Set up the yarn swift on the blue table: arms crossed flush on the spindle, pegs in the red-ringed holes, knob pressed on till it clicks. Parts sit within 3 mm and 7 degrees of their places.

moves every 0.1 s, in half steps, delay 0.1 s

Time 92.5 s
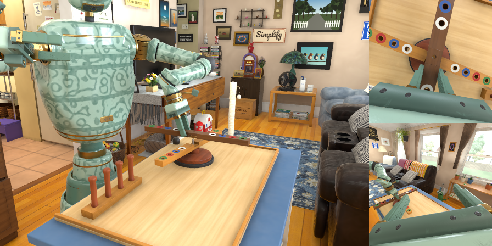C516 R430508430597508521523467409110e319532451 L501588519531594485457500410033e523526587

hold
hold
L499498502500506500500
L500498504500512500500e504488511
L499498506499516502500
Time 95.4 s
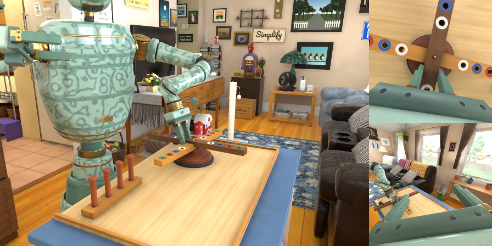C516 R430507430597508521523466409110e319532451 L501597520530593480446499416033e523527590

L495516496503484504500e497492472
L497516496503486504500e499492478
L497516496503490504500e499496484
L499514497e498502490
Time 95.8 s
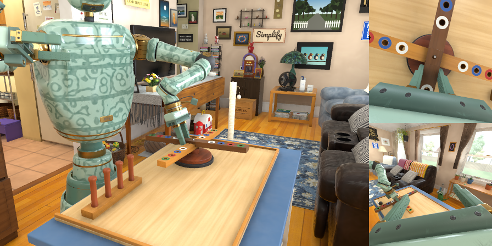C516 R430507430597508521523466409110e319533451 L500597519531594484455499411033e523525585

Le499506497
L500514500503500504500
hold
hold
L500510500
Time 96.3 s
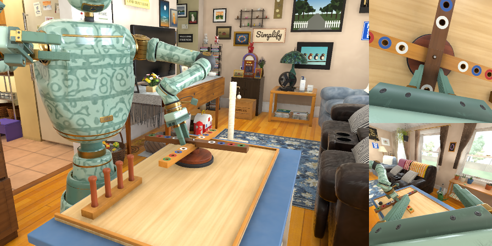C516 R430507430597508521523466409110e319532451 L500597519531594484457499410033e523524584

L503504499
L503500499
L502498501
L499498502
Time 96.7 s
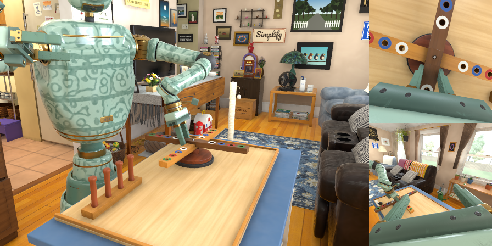C516 R430507430597508521523466409110e319533451 L500597519530594485457500410033e523524584

L496498503
L496498500
L497498496
L500500496
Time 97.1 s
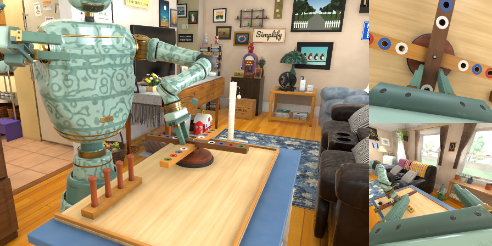C516 R430507430597508521523466409110e319532451 L500597519530594486457500410033e523524584

L502500496
L503500499
L504500502
L499502502
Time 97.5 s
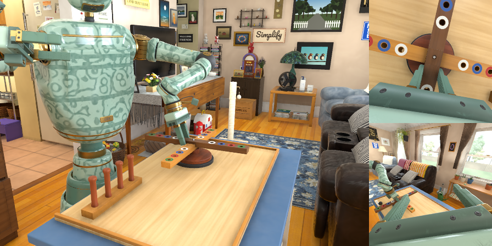C516 R430507430597508521523466409110e319532451 L500597519530594485457500410033e523524584

L497502501
hold
L500504500
L500506500
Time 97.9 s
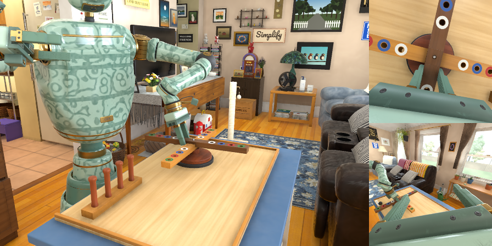C516 R430507430597508521523466409110e319532451 L500597519530594485457500410033e523524584

L500510500
L500512500
L500516500
hold
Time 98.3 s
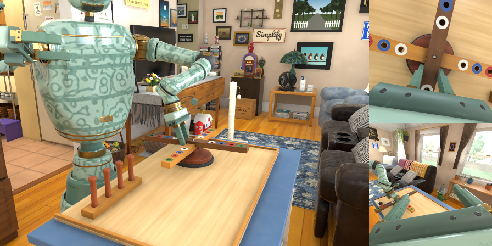C516 R430507430597508521523466409110e319532451 L500597519531594485457499410033e523524584

hold
hold
L499506502
L499494502
L499484502
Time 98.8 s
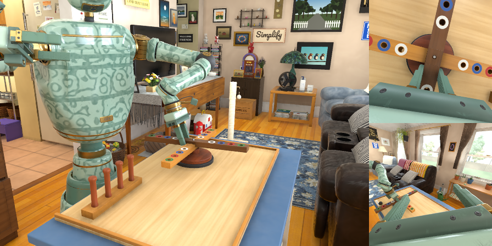C516 R430508430597508521523466409110e319533451 L500597519531594485457499410033e523524584

L500474500
L500472500
L500472500
L499474502
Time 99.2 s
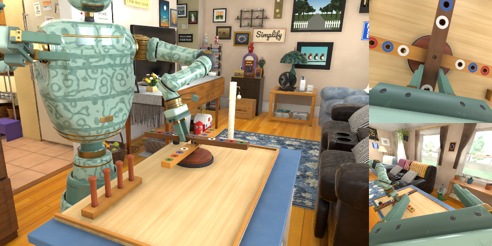C516 R430507430597508521523466409110e319532451 L500593519530594485457500410033e523522584

L500476500
L500484500
hold
hold
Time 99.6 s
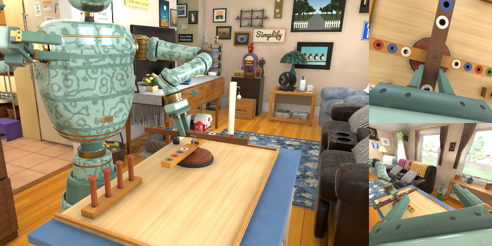C516 R430507430597508521523466409110e319532451 L500588519530594485457500410033e524519585

hold
L497512501500502504500
L497522501503504508500
L499520502
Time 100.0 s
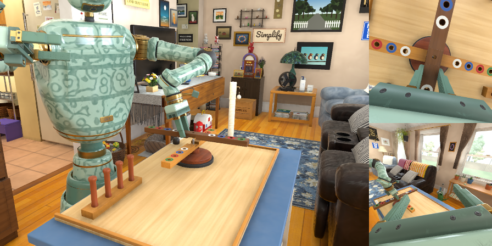C516 R430507430597508521523466409110e319532451 L500590519527595486456499410033e524520585

L500514500
L500514500
L501512503
L501510503
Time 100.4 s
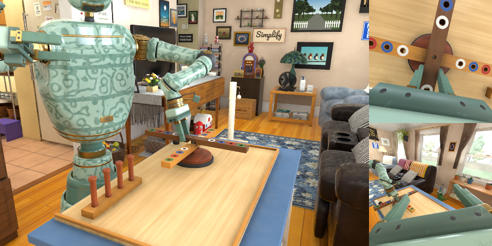C516 R430507430597508521523466409110e319532451 L500594519526596486455500411033e523522585

L502510501
L502510501
L500510500
L500510500
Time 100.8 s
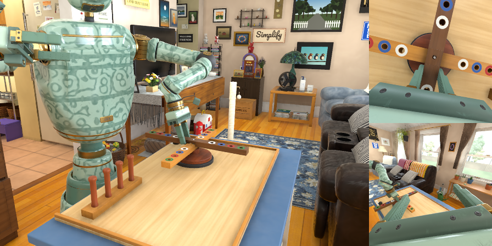C516 R430507430597508521523466409110e319532451 L500597519526596486455499411033e523524586

L500510500
L502514501
L502518501
hold
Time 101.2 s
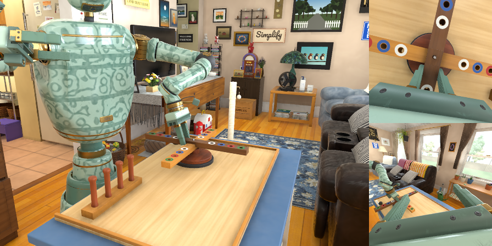C516 R429507430597508521523466409110e319532451 L500597519528595486455499411033e523524585

L502518501
hold
hold
L502510501
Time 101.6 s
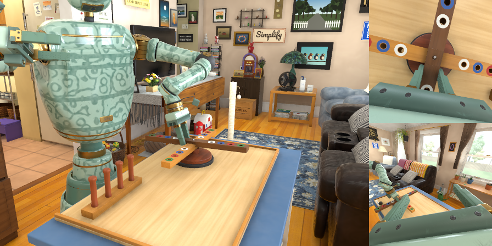C516 R429507430597508521523466409110e319533451 L500597519528595485455499411033e523525585

L502504501
L502500501
L502498501
L499498502
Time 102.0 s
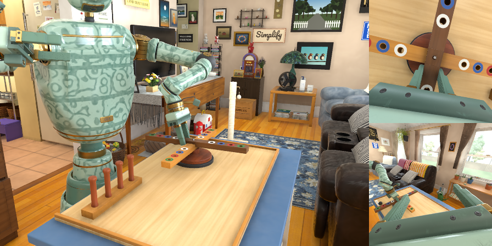C516 R430508430597508521523466409110e319533451 L500597519526596486455499411033e523524586

L496498505
L493498501
L493498497
L496498494
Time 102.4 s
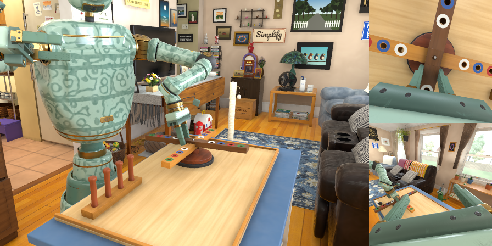C516 R430507430597508521523466409110e319532451 L500597519526595486456500410033e523524585

L502500496
L504500500
L504500502
L499500502
